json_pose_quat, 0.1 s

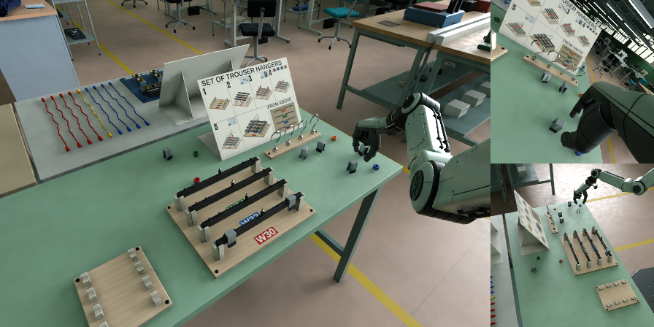R 744 -135 96, 0 0 -100, 95 32 0, 21, tips 19 28 149, 20 84 150, 8 52 90, -14 48 80. Base. Camera -66 297 709, 77 -3 -63, -2 -100 2
{"arm": {"position": [0.744, -0.135, 0.096], "rotation": [0.001, 0.583, 0.812, 0.000], "gripper": 0.021, "thumb": [0.019, 0.028, 0.149], "index": [0.020, 0.084, 0.150], "middle": [0.008, 0.052, 0.090], "ring": [-0.014, 0.048, 0.080]}, "base": [0.000, 0.000, 0.000]}

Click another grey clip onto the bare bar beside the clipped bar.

{"arm": {"position": [0.749, -0.129, 0.088], "rotation": [0.001, 0.594, 0.804, 0.000], "gripper": 0.017, "thumb": [0.019, 0.032, 0.149], "index": [0.020, 0.079, 0.150], "middle": [0.008, 0.052, 0.089]}}
